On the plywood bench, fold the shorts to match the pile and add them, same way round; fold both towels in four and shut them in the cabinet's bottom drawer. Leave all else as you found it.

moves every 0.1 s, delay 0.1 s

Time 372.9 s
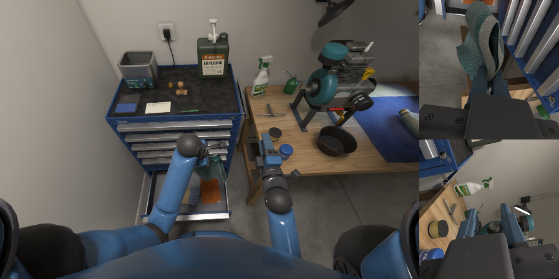C555 R550629341500500600500400500036e555646205 L497659335523593530494470595012e454653261 E500555

hold
L500499500
hold
hold
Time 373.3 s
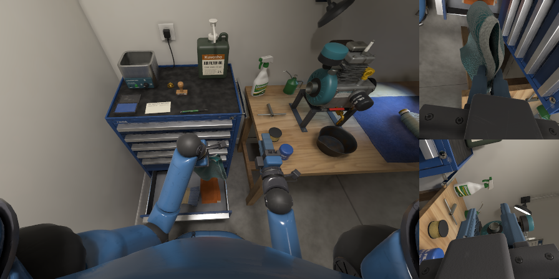C555 R550629341500500600500400500036e555646205 L497659335523593530495471595012e454653261 E500555

L499499501
hold
hold
hold
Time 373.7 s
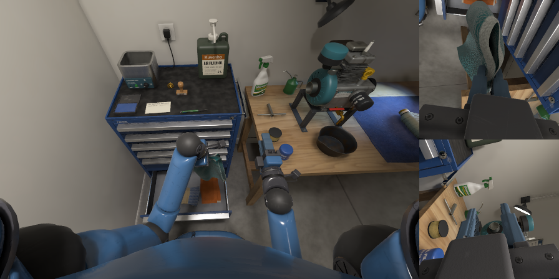C555 R550629341500500600500400500036e555646205 L497659335523593530495471595012e454653261 E500555

hold
R500500500 L500500499
R500502500 L500502499
R500505500e500506500 L500505500e500506500
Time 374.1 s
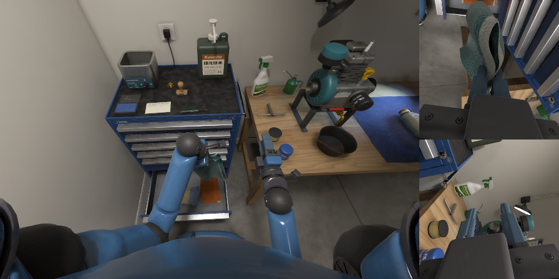C555 R550629341500500600500400500036e555646205 L497659335523593530495471595012e454653261 E500555

R500509500e500511500 L500509500e501510501
R500512500e500514500 L500511500e501513501
R500514500e500515500 L500514500e501515501
R500517500e500518500 L500517500e501518501
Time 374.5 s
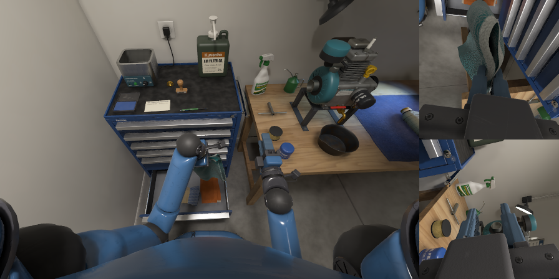C555 R550629341500500600500400500036e555646205 L497659335523593530495471595012e454653261 E500555

R500520500e500520500 L500520500e500520500
R500523500e500520499 L500523500e500521499
R500526500e500520498 L500525499e499521497
R500522500e500520499 L500522499e500520499
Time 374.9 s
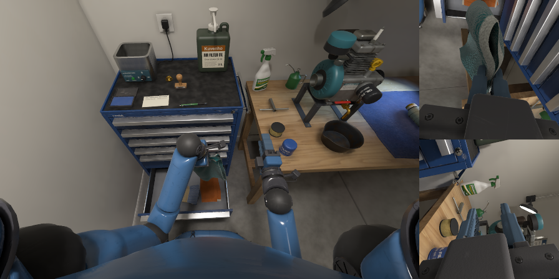C555 R550630342500500600500400500036e555646205 L497660335523593530495471595012e454653261 E500555

R500519499e500520500 L500520500e500520500
R500519500e500520500 L500519500e501520501
R500519500e500520500 L500519500e500520500
R500519500e500520500 L500519500e500520500
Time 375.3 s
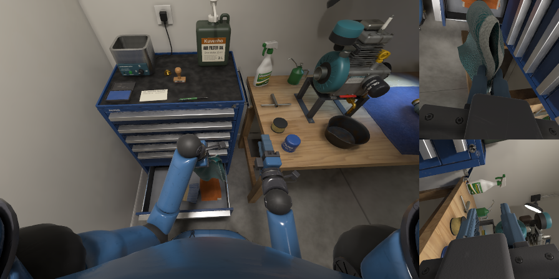C555 R550631341500500600500400500036e555646204 L497661335523593530495471595012e453653260 E500555

R500520500e500520500 L500520499e500520500
R500519500e500520500 L500519499e500520500
R500519500e500520500 L500519500e500520500
R500519500e500520500 L500519500e501520501
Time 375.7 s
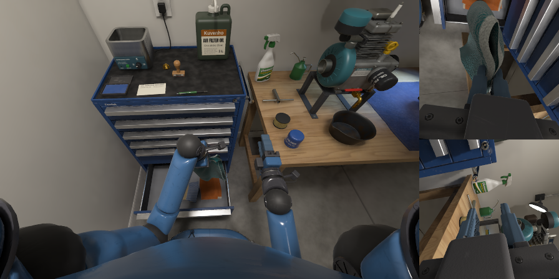C555 R550631341500500600500400500036e555646204 L497661335523593530495471595012e453653260 E500555

R500521500e501520500 L500520500e500520500
R500520500e501520500 L500519500e500520500
R499519500e500520500 L500519500e500520501
R500518500e500520500 L500518500e501520501
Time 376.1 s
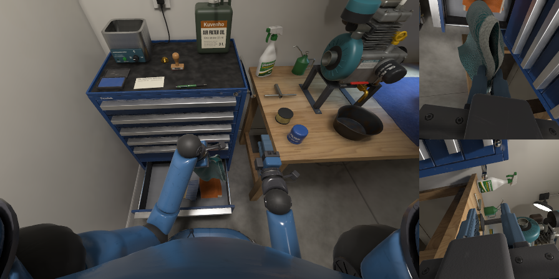C555 R551631342500500600500400500036e555646204 L497661335523593530495471595012e453653260 E500555

R500518500e500520500 L500518499e501520501
R500520499e500520499 L500520499e500520500
R500521499e500520499 L500521500e500520500
R500520500e500520500 L500520500e500520500
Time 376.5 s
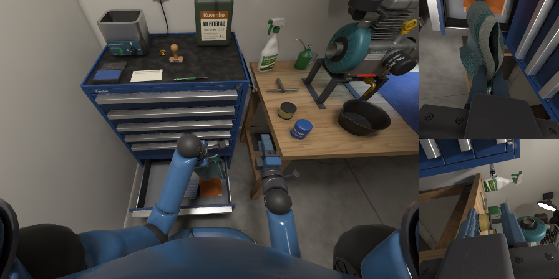C555 R550631341500500600500400500036e555646204 L497661335523593530495471595012e453653260 E500555

R500519500e500520501 L500518500e500520501
R500520500e500520500 L500520500e500520500
R500520500e500520500 L500520500e500520500
R500519500e500520500 L500519499e500520500
